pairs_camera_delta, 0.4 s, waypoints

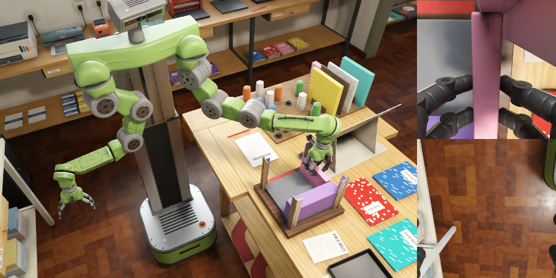R -626 335 1509, -6 76 65, 91 -22 34, 126, tips 18 -74 147, 18 74 147, -18 74 147, -18 -74 147. L 458 129 1356, 5 71 70, 92 -31 24, 19, tips 18 17 146, 18 -18 146, -18 -18 145, -18 18 145. Base. Camera 2070, -6 -71 -70

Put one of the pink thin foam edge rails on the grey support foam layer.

R: position x=+0 y=+0 z=+0 thumb thumb_x=+0 thumb_y=+0 thumb_z=+0 index index_x=+0 index_y=+0 index_z=+0 middle middle_x=+0 middle_y=+0 middle_z=+0 ring ring_x=+0 ring_y=+0 ring_z=+0 | L: position x=+0 y=+0 z=+0 grip=+16 thumb thumb_x=+0 thumb_y=+10 thumb_z=+1 index index_x=+0 index_y=-8 index_z=+1 middle middle_x=+0 middle_y=-9 middle_z=+1 ring ring_x=+0 ring_y=+9 ring_z=+1 | base forward=+0 left=+0 turn_left=+0.0
